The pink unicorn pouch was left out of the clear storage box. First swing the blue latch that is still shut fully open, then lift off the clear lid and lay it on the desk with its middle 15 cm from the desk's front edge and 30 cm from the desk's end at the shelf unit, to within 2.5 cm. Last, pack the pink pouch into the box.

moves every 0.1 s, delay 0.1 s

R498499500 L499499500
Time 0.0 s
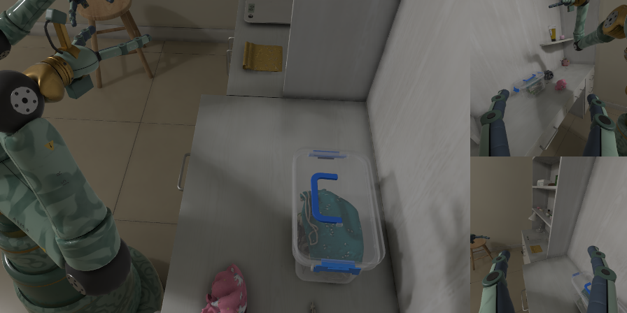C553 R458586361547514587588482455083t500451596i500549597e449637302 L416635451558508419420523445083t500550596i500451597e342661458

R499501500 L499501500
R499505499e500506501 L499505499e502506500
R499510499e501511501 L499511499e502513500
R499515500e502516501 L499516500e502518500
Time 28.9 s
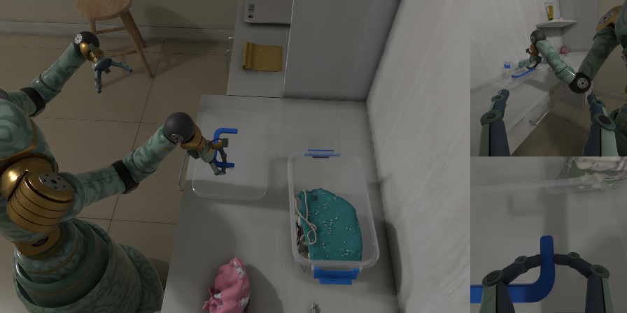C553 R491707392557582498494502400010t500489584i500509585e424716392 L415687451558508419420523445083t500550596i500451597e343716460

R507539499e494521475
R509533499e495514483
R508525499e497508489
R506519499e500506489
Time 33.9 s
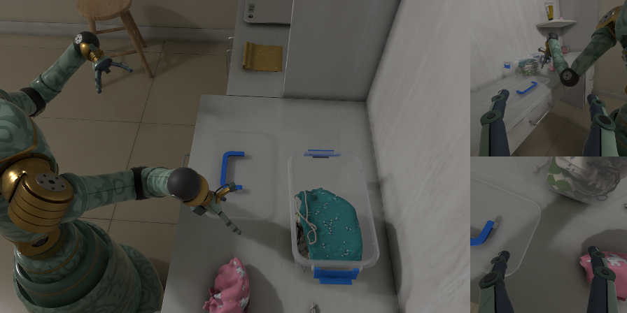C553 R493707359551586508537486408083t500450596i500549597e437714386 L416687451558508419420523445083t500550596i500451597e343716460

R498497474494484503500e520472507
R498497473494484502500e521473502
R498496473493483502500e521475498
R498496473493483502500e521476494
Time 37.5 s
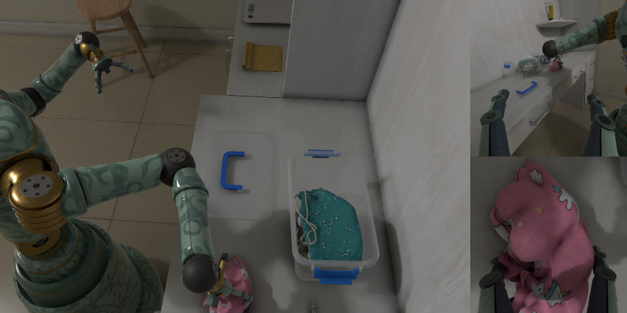C553 R493724320528595511593475475083t500450596i500550597e463682375 L416687451558508419420523445083t500550596i500451597e343716460

hold
Ri500498500
Rt500504501i500493500
Rt500513496i500487496
Rt500513495i500487495
Rt500511492i500485490
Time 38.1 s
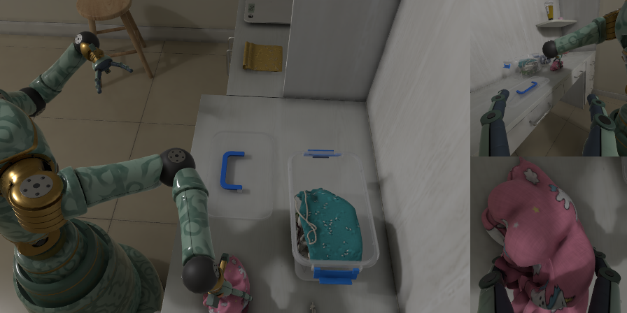C553 R493724320528595511593475475078t500455596i500544596e463683375 L416687451558508419420523445083t500550596i500451597e343716460

Rt500512491i500488491
Rt500512493i500489493
Rt500509496i500489497
Rt500509499i500490499
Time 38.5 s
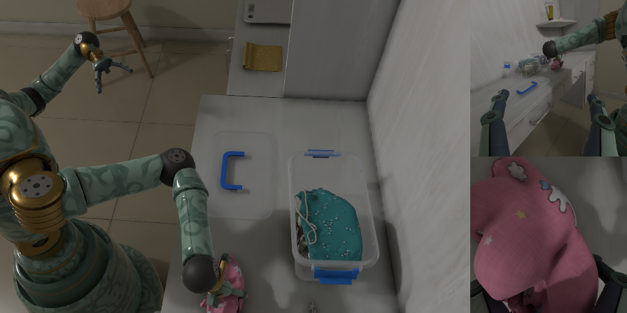C553 R493724320528595511593475475045t500472586i500528586e463683375 L416687451558508419420523445083t500550596i500451597e343716460

Rt500513500i500488500
Ri500488500
Rt500502498i500497498
Rt500503497i500492495
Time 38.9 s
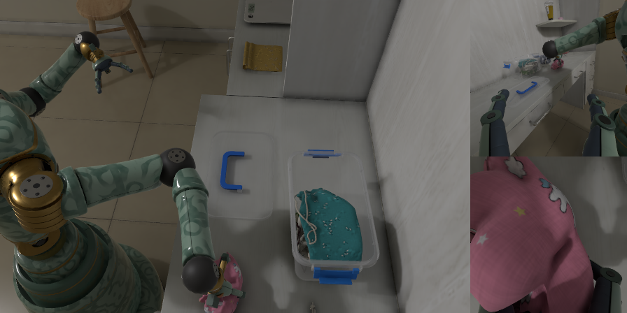C553 R493724320528595511593475475020t500485585i500516585e463683375 L416687451558508419420523445083t500550596i500451597e343716460

Rt500508495i500487491
Rt500510495i500487492
Rt500509496i500489495
Rt500507498i500493499
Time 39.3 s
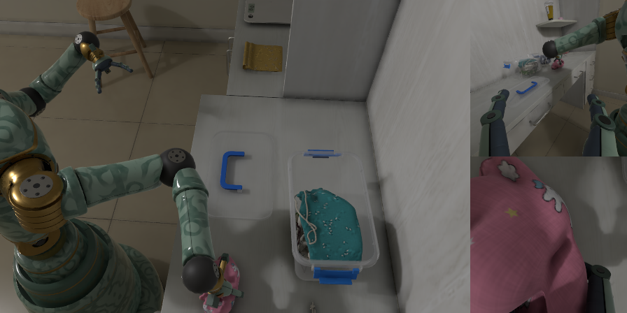C553 R493724320528595511593475475003t500491581i500505579e463683375 L416687451558508419420523445083t500550596i500451597e343716460

R500500499t500506499i500493499
Rt500507498
R499500500t500506498i500494499
R499500500t500504499i500496500
Rt500503499i500497500
